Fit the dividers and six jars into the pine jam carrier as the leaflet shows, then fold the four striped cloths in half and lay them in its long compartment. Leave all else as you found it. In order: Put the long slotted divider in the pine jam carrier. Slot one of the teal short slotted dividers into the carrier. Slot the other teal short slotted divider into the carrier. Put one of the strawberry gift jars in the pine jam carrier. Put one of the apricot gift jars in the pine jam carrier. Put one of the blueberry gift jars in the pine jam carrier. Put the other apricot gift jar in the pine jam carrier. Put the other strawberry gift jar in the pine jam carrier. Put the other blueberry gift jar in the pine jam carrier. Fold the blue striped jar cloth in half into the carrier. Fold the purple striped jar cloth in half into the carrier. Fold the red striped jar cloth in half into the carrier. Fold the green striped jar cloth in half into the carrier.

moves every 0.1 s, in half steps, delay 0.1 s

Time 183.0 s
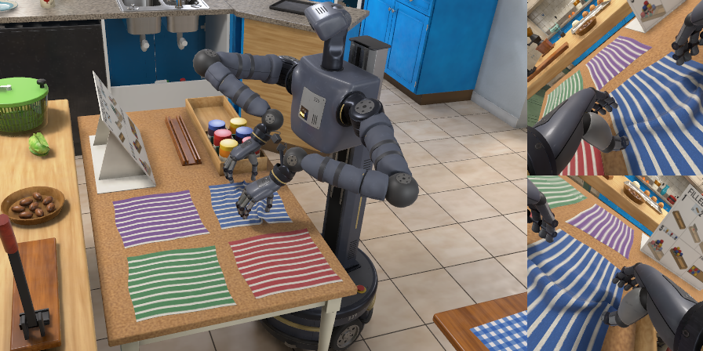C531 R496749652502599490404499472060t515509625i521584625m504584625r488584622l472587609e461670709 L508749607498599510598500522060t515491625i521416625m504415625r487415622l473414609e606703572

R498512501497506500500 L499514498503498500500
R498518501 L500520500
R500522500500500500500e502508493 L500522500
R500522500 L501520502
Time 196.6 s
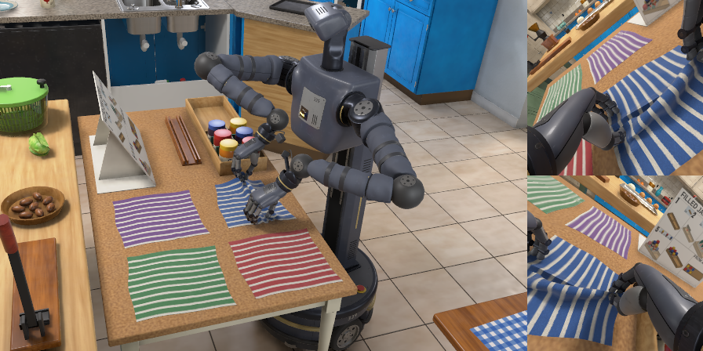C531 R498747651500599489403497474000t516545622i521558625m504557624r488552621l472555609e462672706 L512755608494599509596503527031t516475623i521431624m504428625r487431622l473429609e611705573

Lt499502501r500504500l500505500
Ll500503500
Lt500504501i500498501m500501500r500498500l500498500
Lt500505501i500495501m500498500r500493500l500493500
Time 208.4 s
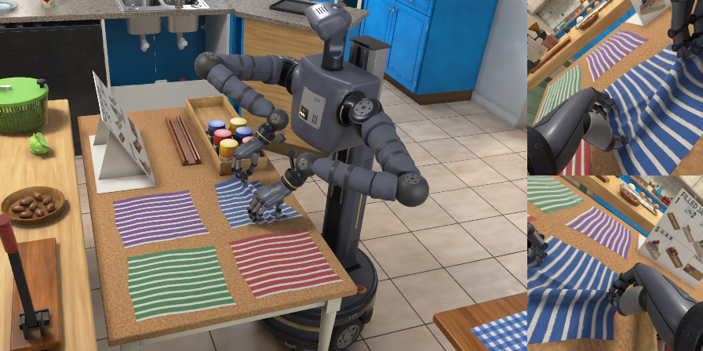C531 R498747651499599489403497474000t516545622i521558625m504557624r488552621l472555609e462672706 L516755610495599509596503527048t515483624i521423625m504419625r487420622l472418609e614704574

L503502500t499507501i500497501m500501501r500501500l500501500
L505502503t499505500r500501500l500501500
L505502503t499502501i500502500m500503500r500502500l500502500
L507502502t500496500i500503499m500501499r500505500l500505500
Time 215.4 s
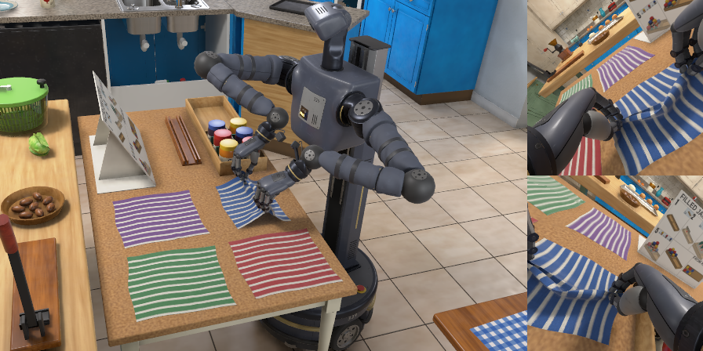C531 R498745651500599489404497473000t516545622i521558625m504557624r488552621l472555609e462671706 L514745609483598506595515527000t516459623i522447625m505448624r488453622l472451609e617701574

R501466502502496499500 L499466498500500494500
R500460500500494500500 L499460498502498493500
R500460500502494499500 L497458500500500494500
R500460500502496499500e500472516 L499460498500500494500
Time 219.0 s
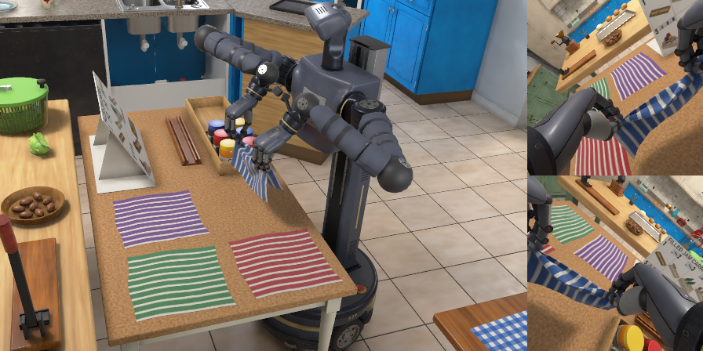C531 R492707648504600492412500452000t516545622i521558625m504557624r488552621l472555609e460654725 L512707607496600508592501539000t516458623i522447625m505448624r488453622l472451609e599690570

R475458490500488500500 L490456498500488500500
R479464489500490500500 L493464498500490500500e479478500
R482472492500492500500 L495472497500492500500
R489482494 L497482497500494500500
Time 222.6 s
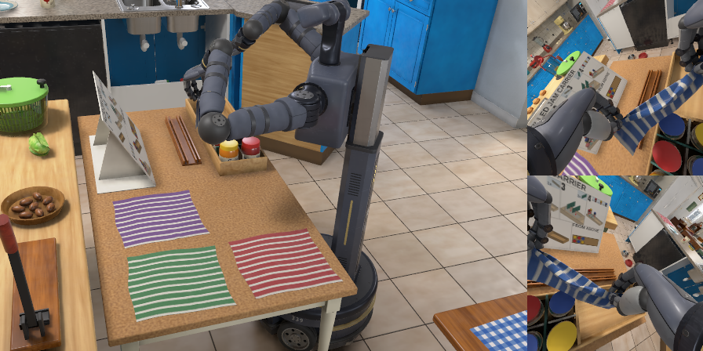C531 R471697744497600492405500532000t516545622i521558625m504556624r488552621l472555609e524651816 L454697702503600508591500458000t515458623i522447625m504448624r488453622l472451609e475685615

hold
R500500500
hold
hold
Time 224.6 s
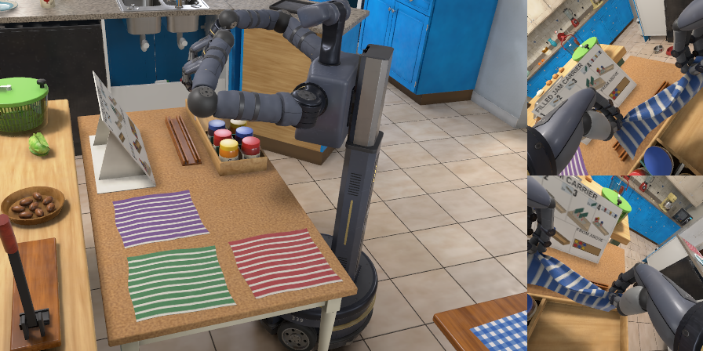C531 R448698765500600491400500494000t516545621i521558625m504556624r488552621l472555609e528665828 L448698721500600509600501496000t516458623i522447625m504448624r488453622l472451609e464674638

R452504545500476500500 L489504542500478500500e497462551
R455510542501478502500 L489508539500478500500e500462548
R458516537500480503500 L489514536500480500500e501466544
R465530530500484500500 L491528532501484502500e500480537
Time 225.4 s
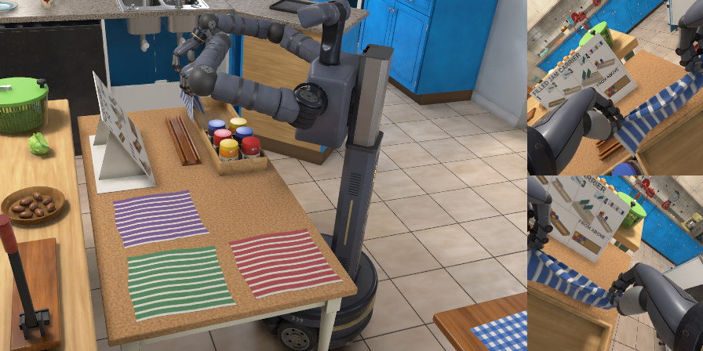C531 R432709780503600491405500468000t516545621i521558625m504556624r488552621l472555609e524676827 L444709736498600508598501521000t515458623i522447625m504448624r488453622l472451609e463665656

R482562516500492500500 L495562518500492500500
R485552513500494500500 L495552515500494500500
R487540509500496500500 L495540512500496500500
R491526505e497508497 L497526508500496500500
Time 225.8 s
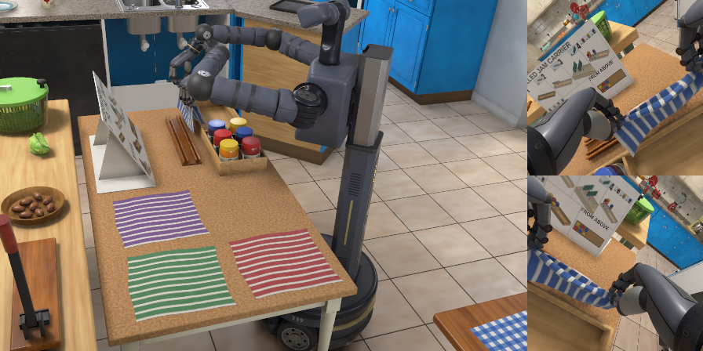C531 R428722783503600492407500464000t516545621i521558625m504556624r488552621l472555609e522683827 L442721740497600508596501526000t515458623i522447625m504448624r488453622l472451609e461672661

R497516503500498500500 L500516503
R498506501 L501508502
hold
hold
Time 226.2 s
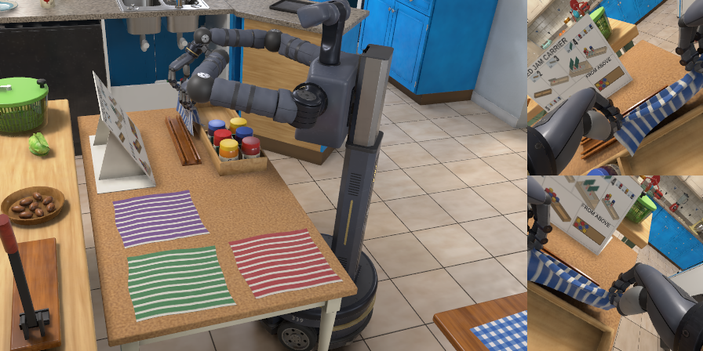C531 R427725783503600492407500463000t516545621i521558625m504556624r488552621l472555609e521685826 L442725741497600508596501528000t515458623i522447625m504448624r488453622l472451609e461674663

hold
hold
R499500498 L499498498
R496500498 L495500497
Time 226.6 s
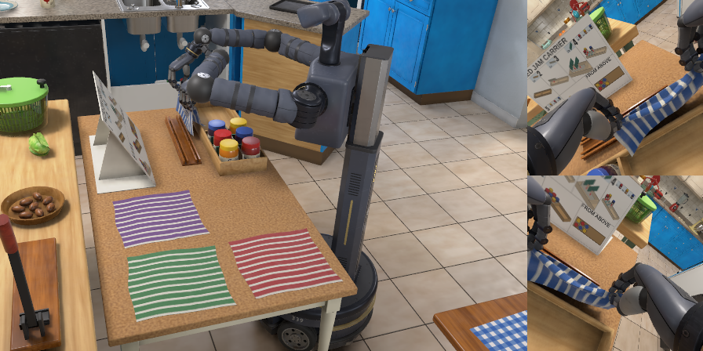C531 R427725783503600492407500463000t516545621i521558625m504556624r488552621l472555609e521685826 L442725741497600508596501528000t515458623i522447625m504448624r488453622l472451609e461674663

R489502496 L489502496
R485502495 L483502493
R479504492 L478502493
R475504490 L474504491e501498489
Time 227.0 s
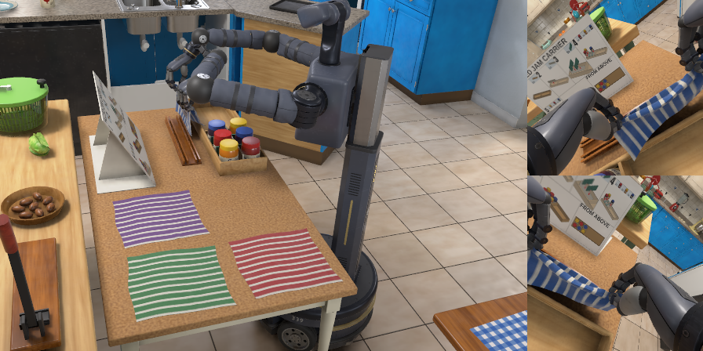C531 R424725782503600492407500463000t516545621i521558625m504556624r488552621l472555609e520685824 L439725740497600508596501528000t515458623i522447625m504448624r488453622l472451609e461674662

R476506491 L476508491e501498489
R481510493 L482512492
R490516498 L492518497
R501522502 L503522500
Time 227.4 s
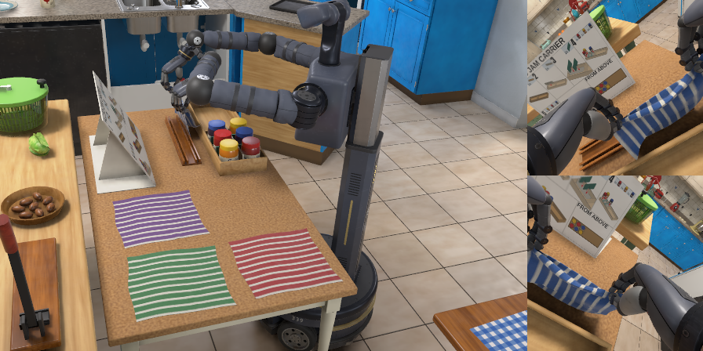C531 R420727781503600492407500463000t516545621i521558625m504556624r488552621l472555609e516686820 L435727738497600508596500528000t515458623i522447625m504448624r488453622l472451609e461675660

R512522505 L512522505
R519518507 L518518508
R524510509 L524510509
R526504509 L528504507
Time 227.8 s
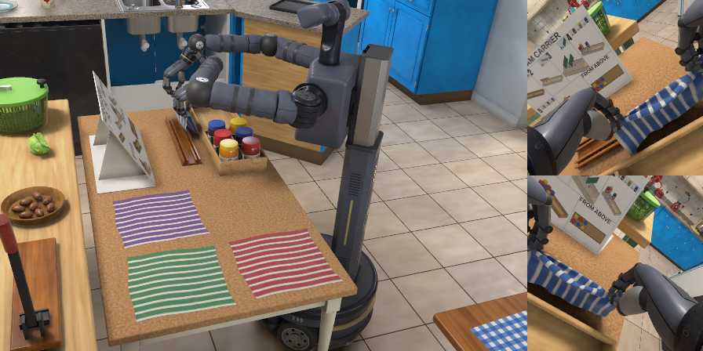C531 R423732782503600492407500463000t516545621i521558625m504556624r488552621l472555609e517688822 L437731739497600508596501528000t515458623i522447625m504448624r488453622l472451609e460677661

R529502509 L529500509
R531502510 L529500509
R531502510e525492526 L531502510
R529502509e525492523 L531502510
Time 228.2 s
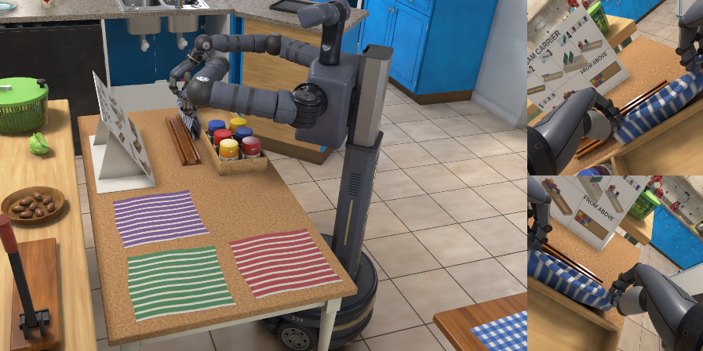C531 R429732784503600492407500463000t516545621i521558625m504556624r488552621l472555609e522689827 L443732741497600508596501528000t515458623i522447625m504448624r488453622l472451609e460677664

R528500510 L529502512
R528502510 L528502510
R529504509 L529504509
R529506509 L529508509e502496517
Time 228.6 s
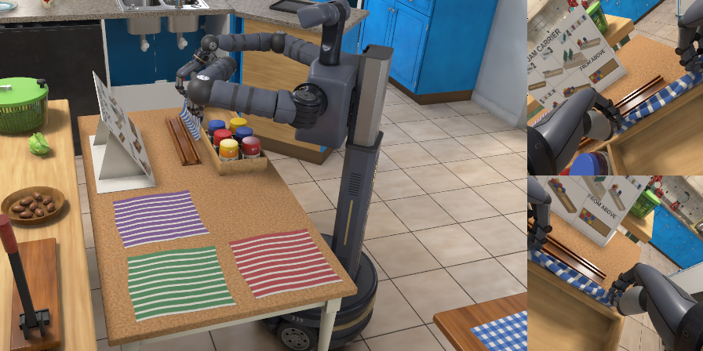C531 R435733786503600492407500463000t516545621i521558625m504556624r488552621l472555609e527688832 L450732743497600508596501528000t515458623i522447625m504448624r488453622l472451609e460678667

R528508510 L528508510e502494517
R528510510 L528508510e503488519
R528510510 L526510509e506478522
R526510509 L526510509
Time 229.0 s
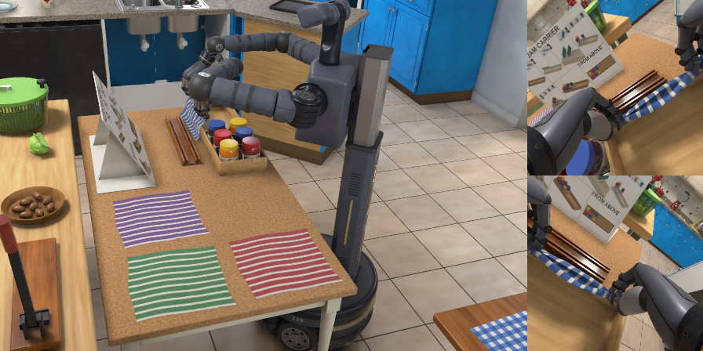C531 R441735788503600492407500463000t516545621i521558625m504556624r488552621l472555609e533689836 L456734745497600508596501528000t515458623i522447625m504448624r488453622l472451609e461677671

R525514507 L526514509
R522520507 L522520507
R519522507 L519522507
R519522507 L519522507
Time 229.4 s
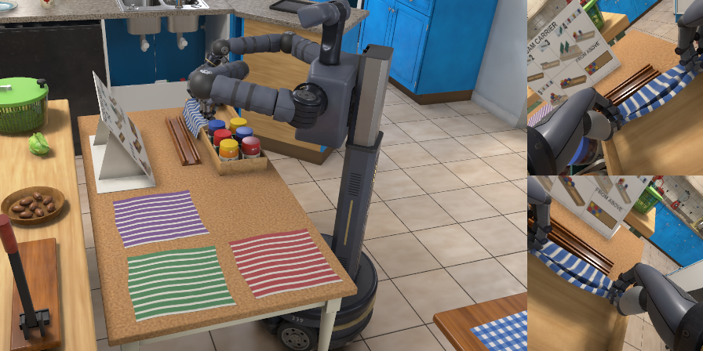C531 R446738790503600492407500463000t516545621i521558625m504556624r488552621l472555609e538690839 L461738747497600508596501528000t515458623i522447625m504448624r488453622l472451609e461676675

R519522507 L519522507
R519522507 L519522507
R519524507 L518524505
R518522505 L518524505
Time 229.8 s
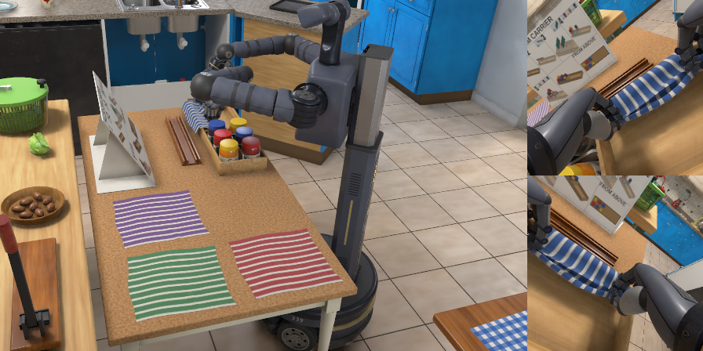C531 R450743791503600492407500463000t516545621i521558625m504556624r488552621l472555609e541692841 L465743749497600508596501528000t515458623i522447625m504448624r488453622l472451609e462679678

R517520504 L517520504
R514516504 L514514504
R508510503 L508508503
R504506502 L504506502
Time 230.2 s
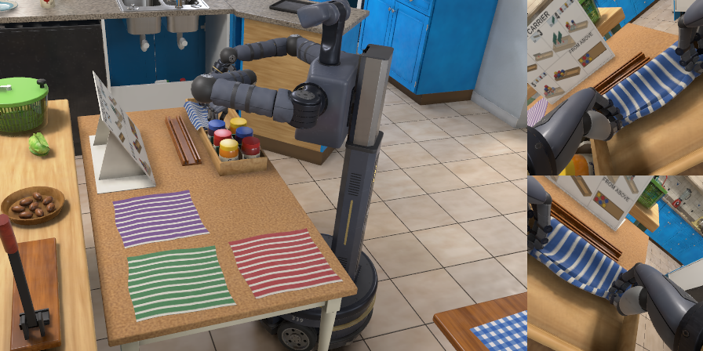C531 R453747792503600492407500463000t516545621i521558625m504556624r488552621l472555609e545694843 L468747750497600508596501528000t515458623i522447625m504448624r488453622l472451609e462682681

hold
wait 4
R503500500 L503500500
R504500502 L506502500
R507502502 L510504502e502498509
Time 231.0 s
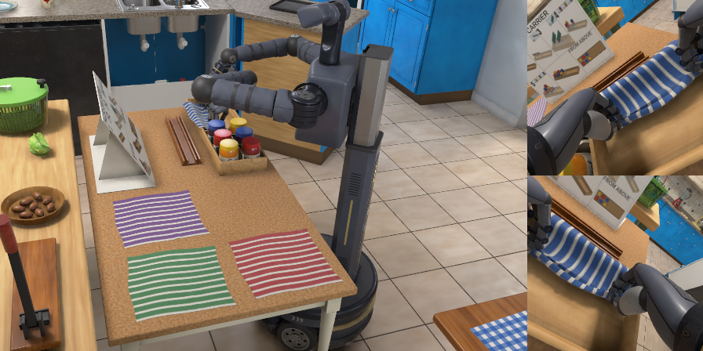C531 R454747792503600492407500463000t516545621i521558625m504556624r488552621l472555609e545694843 L468747750497600508596501528000t515458623i522447625m504448624r488453622l472451609e462683682

R511504504 L511504504e502494509
R515508505 L515506505
R519508507 L518508505
R521506506 L519506507
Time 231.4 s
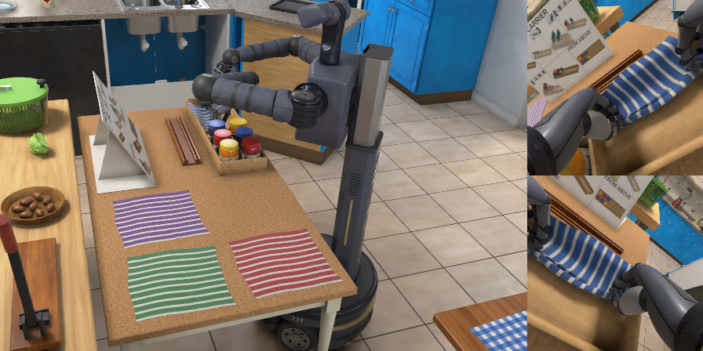C531 R456748793503600492407500463000t516545621i521558625m504556624r488552621l472555609e547695844 L471748751497600508596501528000t515458623i522447625m504448624r488453622l472451609e463682684

R521508506 L521506508
R521508508 L521506508
R521506508 L519506507
R517504507 L518506505
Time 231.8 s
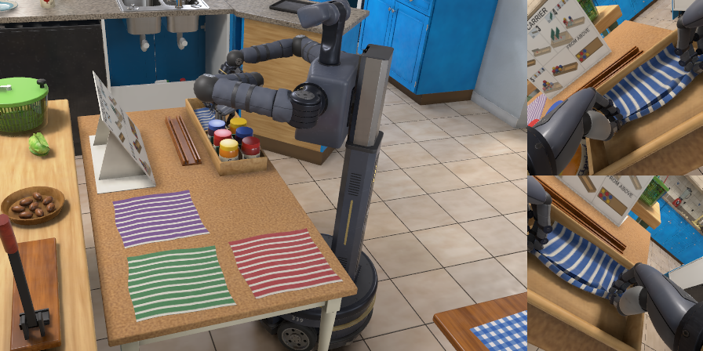C531 R461750795503600492407500463000t516545621i521558625m504556624r488552621l472555609e552695845 L475750752497600508596501528000t515458623i522447625m504448624r488453622l472451609e464684687

R514504504 L514504504
R510502502 L508502503
R506502500 L505502503
R503500500
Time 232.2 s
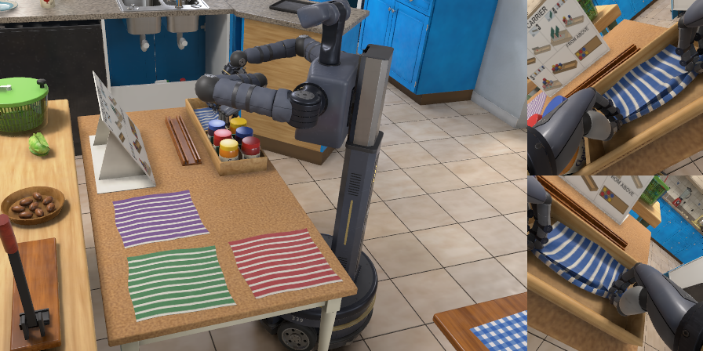C531 R464751796503600492407500463000t516545621i521558625m504556624r488552621l472555609e555695846 L478751753497600508596501528000t515458623i522447625m504448625r488453622l472451609e464685690

L502500499
hold
hold
hold
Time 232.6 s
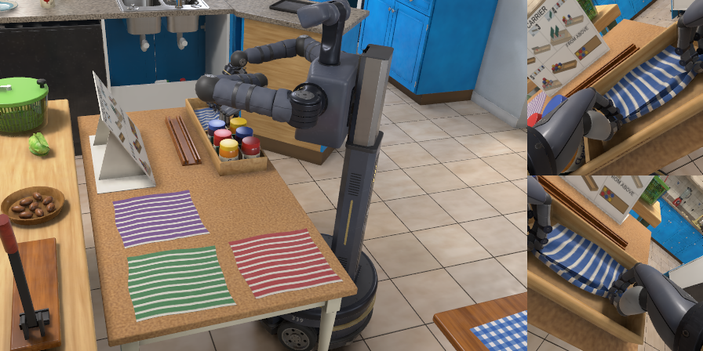C531 R464751796503600492407500463000t516545621i521558625m504556624r488552621l472555609e555695846 L479751753497600508596501528000t515458623i522447625m504448625r488453622l472451609e464685690

hold
Rt501509497i500490497r500501500l500501500 Lt501488495i498510496m500503498r500499500l500499500
Rt500499500i500496498m500502500r500506500l500505500 Lt501497499i498501499m500497500r500493500l499493500
Rt499488502i500503499m500506500r500510500l500509500 Lt500508501i499492500m500490501r500486500l499487500
Rt499484503i500506500m500508501r500510500 Lt500512502i500489500m500489501l500486500
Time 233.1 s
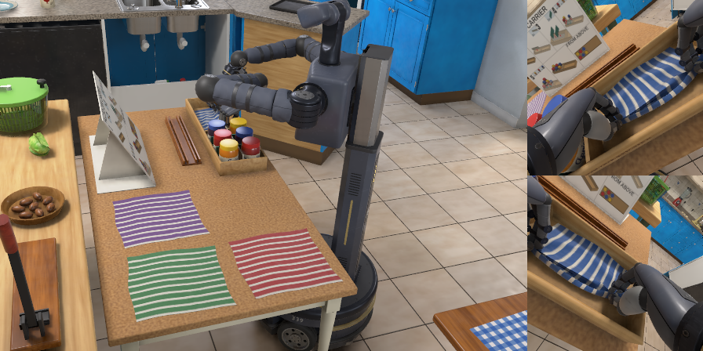C531 R464751796503600492407500463000t516544622i521558625m504558624r488556621l472558609e555695846 L479751753497600508596501528000t515458623i521445625m504445625r488449622l472446609e464685690

Rt499486502i500507501r500507500l501507500 Lt500513502i500490500r500493499l501491500
Rt500493501 Lt500507501i500495500r500494500l501495500
Rt500498500 Lt500502500i500499500r500496500
hold
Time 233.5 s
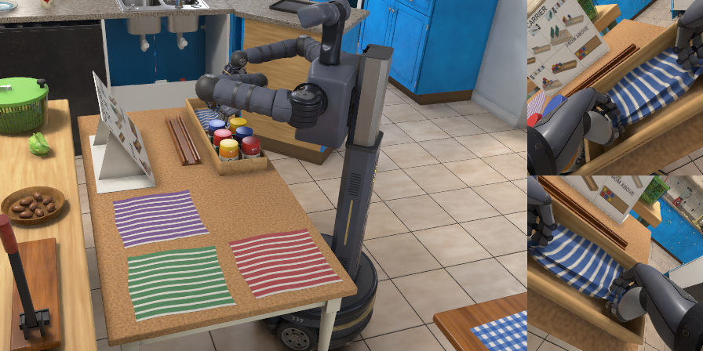C531 R464751796503600492407500463020t515529624i521564625m504565625r488565621l473566609e555695846 L479751753497600508596501528021t515471625i521435625m504436625r488437622l472434609e464685690

hold
L500498500
R500496500 L500496500
R500492500 L500492500
R500488500t500499500i500501500m500501500r500501500l500501500 L500488500t500501500i500499500m500499500r500499500l500498500
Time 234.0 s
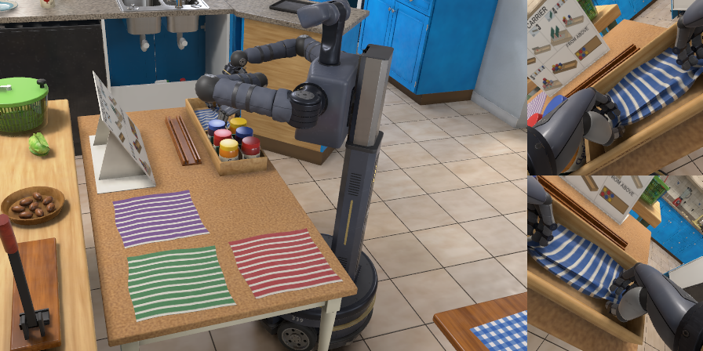C531 R464750796503600492407500463020t515529624i521564625m504565625r488565621l473566609e555695846 L479750753497600508596501528020t515471624i521435625m504436625r488435622l473434609e464685690

R503484500 L502484499
R503480500t500498500i500502500m500501500r500502500l500502500 L503480500t500502500i500498500m500498500r500498500l500498500e501484502
R503476500t500499500i500501500r500501500 L503476500i500499500e503474503
R501470502t500497500i500503500m500503500r500503500l500503500 L501470502t500503500i500497500m500497500r500497500l500497500e503468500
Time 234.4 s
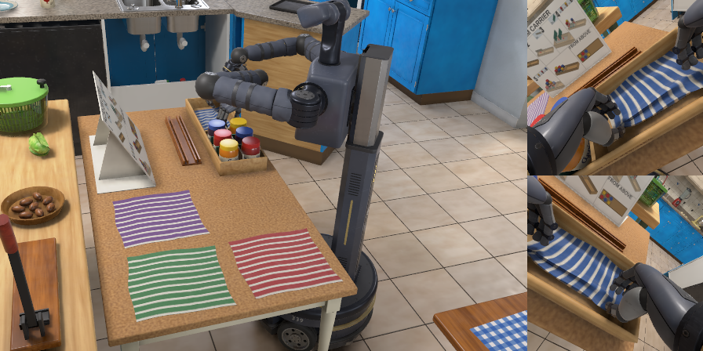C531 R464747796503600492407500463023t515528624i521566625m504566625r488567621l473568609e555694847 L479747753497600508596501528023t515472624i521434625m504434625r488434622l472432609e464683690

R500464500t500498500i500502500r500502500 L500466500i500498500e504464499
R500458500t500496500i500504500m500504500r500504500l500504500e501480502 L500458500t500504500i500496500m500496500r500496500l500496500e507452499
R499450498 L499450498e510436496
R499446498t500495500i500505500m500505500r500504500l500505500 L499446498t500505500i500495500m500496500r500495500l500496500e511436491
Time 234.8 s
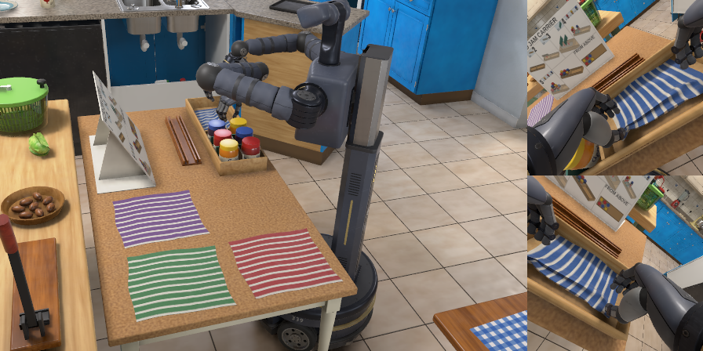C531 R464739796503600492407500463030t515524624i521570625m504569625r487570621l473572610e556691847 L479739754497600508596501528030t515476624i521430625m504430625r488430622l472428609e465675690

R496440498i500503500r500503500 L497442497i500497500m500497500l500497500e511446488
R494440500t500495500i500504500m500505500r500505500l500505500 L496440498t500505500i500496500m500495500r500495500l500495500e509452486
R496442498i500503500 L496442498i500497500r500497500e512450487
R497450497t500495500i500505500m500504500r500505500l500504500 L496450498t500505500i500495500m500495500r500496500l500495500e514456488
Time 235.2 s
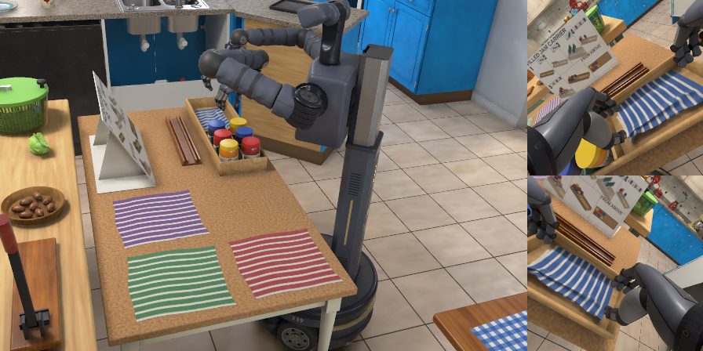C531 R463726796503600492407500463040t515519624i521574625m504575625r487575622l473577610e555686847 L478726753497600508596501528040t515481624i521426625m504425626r488424622l472423610e468662688

R497462497r500503500 L497460500e509470489
R497474500t500497500i500503500m500503500r500503500l500503500 L497474500t500503500i500497500m500497500r500497500l500497500e506482495
R497486500 L497486500e507480496
Le507484499
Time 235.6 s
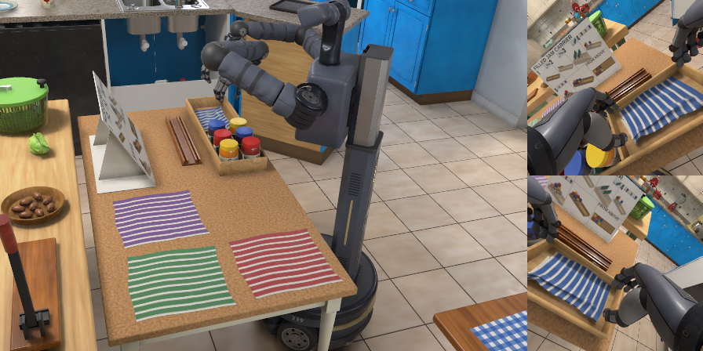C531 R463719796503600492407500463048t514515624i521579625m504579626r487579622l473581610e553683846 L478719753497600508596501528049t515485624i521421625m504421626r487421622l472419610e470655685

R500498500
hold
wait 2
R499504498t501500500i500499500m500499500r500499500l500499500 L499504498i500501500m500501500r500501500l500501500
R497510497500500503500 L497508497501500502500
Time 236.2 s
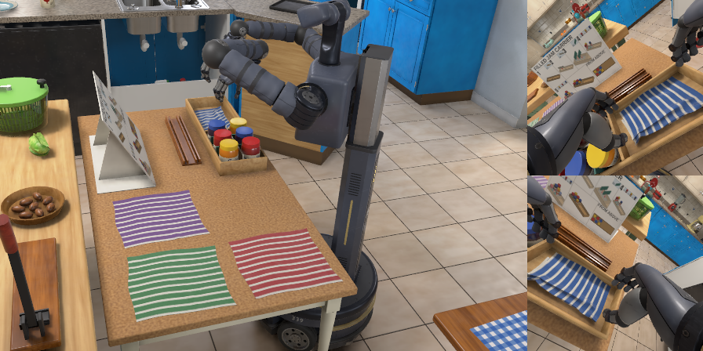C531 R463718796503600492407500463049t514515624i521579625m504579626r487580622l473582610e553683846 L478718753497600508596501528049t515485624i521421625m504420626r487420622l472418610e471653685

R495518497498500504500 L493518498500500503500
R489528496498500504500 L489528496498498504500
R485538495497500505500 L485538495498498507500t500499500
R481546493497500508500 L481546493497500508500
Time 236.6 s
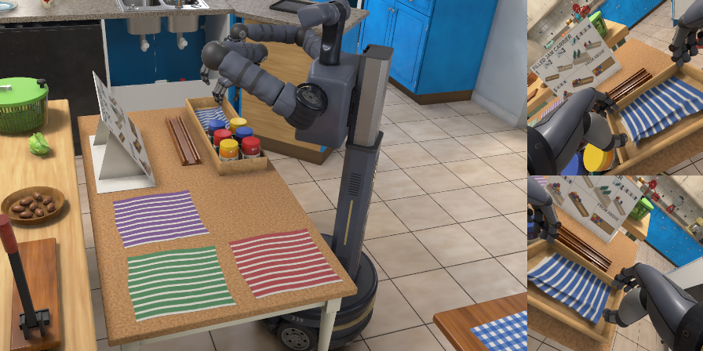C531 R461722795501600491407498463048t515515624i521578625m504579626r487579622l472581610e553685846 L476722753495600508596503528049t515485624i521422625m504421626r487421622l472419610e470655686

R479550492497500508500 L481548493497500508500
R481550493497502508500 L481548493499500508500
R481550493497502508500 L481550493499500508500
R482550492497500508500 L481550493497498508500e496518511
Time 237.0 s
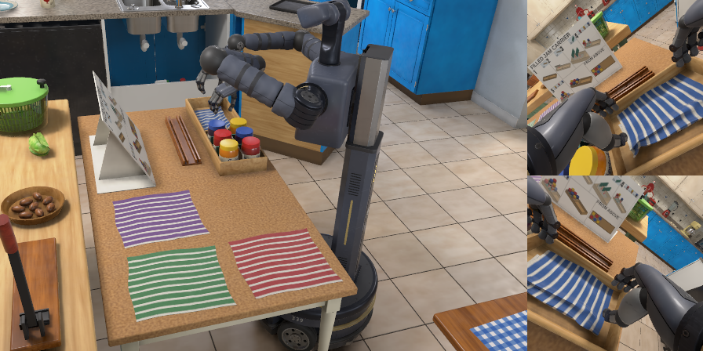C531 R457732794495599488407491463048t515515624i521578625m504579626r487579622l472581610e552690846 L472732751489599506596509528048t515485624i521422625m504421626r487421622l472419610e469660688

R485550492498500507500 L485550495498498507500
R489550496e495516497 L489550496500500506500
R493544498500500503500e499512498 L493544498500500503500
R496534498 L496534498
